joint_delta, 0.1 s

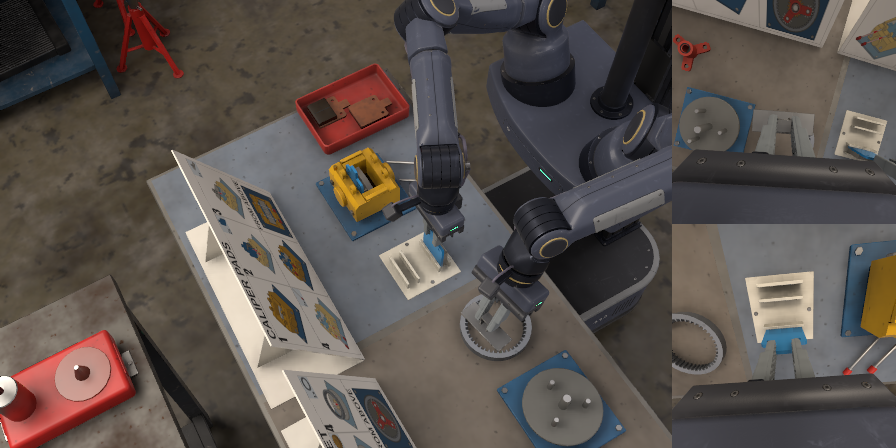R joints -19 66 45 61 126 -86 62, 498 122 94, 0 0 -100, 1 -100 0, 19. L joints 37 19 40 92 137 -56 25, 528 335 166, 35 7 -93, 18 -98 0, 17. Torso joints 444. Base. Camera 915 702 1367, -18 -47 -86, -88 47 -7

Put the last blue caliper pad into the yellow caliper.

R491489511474506467457481 L500500500500500500500483
